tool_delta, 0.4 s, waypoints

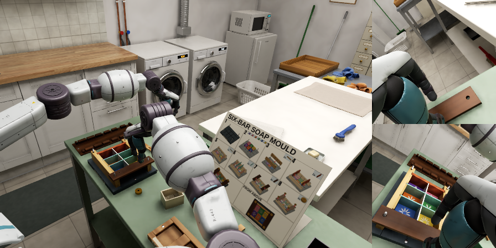R -157 594 744, 0 100 0, -56 0 83, 14, tips 22 34 153, 23 83 155, 9 54 93. L -57 680 1229, 0 100 0, -74 0 -68, 14, tips 21 -34 153, 23 -82 154, 9 -54 93. Base. Camera 728, 2 52 86, 100 -4 0

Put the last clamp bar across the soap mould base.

R500500500500500500499t500499500i500501500m500500500 L500500523500500501493t500495500i500503500m499500500 B500500500
